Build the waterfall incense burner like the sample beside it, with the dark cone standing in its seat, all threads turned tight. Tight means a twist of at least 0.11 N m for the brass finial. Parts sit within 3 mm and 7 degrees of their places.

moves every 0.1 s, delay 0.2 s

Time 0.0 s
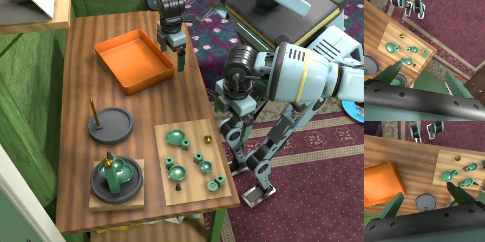C550 R486706482501600499550499413110e466662556 L528693402499600500551501414110e604639383

hold
B500501504
B499504515
B497507531
B496510545
B495513556
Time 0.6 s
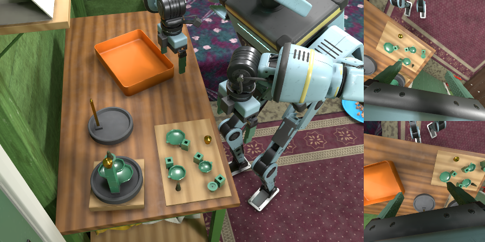C550 R489706476501600499554499416110e465662549 L534693398499600500555500416110e611639383

B494515565
B493516570
B493516572
B493516570
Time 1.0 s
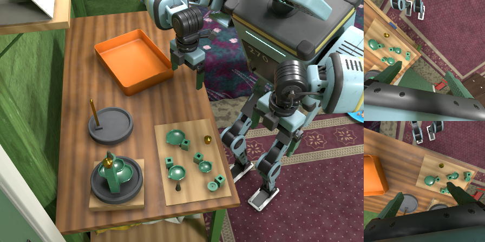C550 R506706450501600499571499429110e466662521 L567693384499600500571501430110e641639385

B493515564
B494513556
B496510544
B498507530
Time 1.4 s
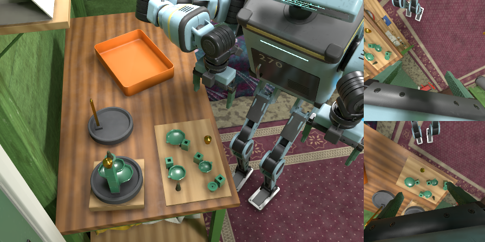C550 R523706434501600500582499443110e474662492 L595693379499600500582501443110e671639393

B499503516
hold
hold
hold
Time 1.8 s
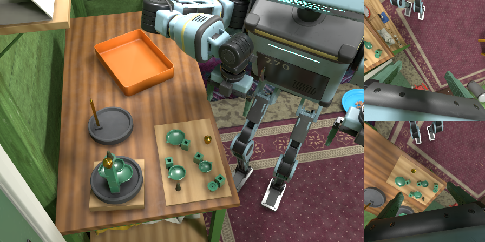C550 R530706428501600500585499448110e477662484 L604693378499600500585501448110e680639397

hold
hold
hold
hold
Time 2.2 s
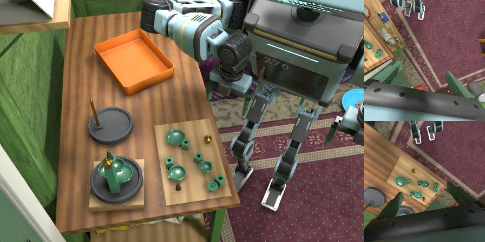C550 R529706429501600500585499447110e476662484 L604693378499600500585501448110e679639397

R493509502503508499460
R486520505505518497460
R479531507507528494460
R474538508508536491460
R472542509507539489466e481526528
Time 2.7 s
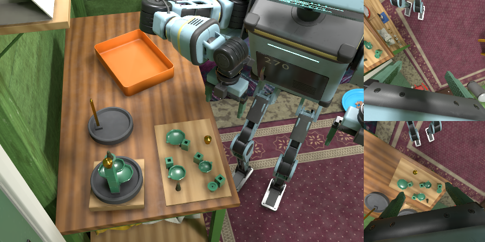C550 R526711430505600504574499433087e473667488 L604693378499600500585501448110e679639397

R472542508505539489500e481527534
R473542506504539488500e483527537
R473542505502539487500
R473539504500538488500
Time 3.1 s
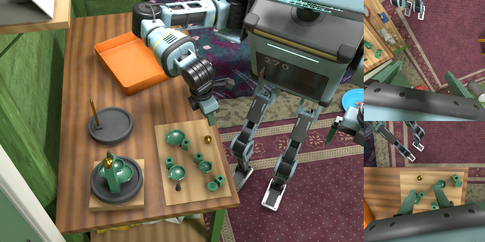C550 R513730434525597506524500403046e465679502 L604693378499600500585501448110e679639397

R474537503499535488500
R480528501498527491500
R487518501498517495500
R495508500498508498500
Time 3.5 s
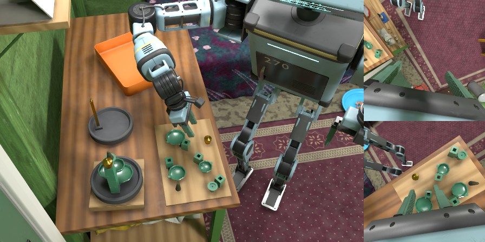C550 R501747436541591488470501405046e461689518 L604693378499600500585501448110e679639397

hold
R500500500500500500500
hold
hold
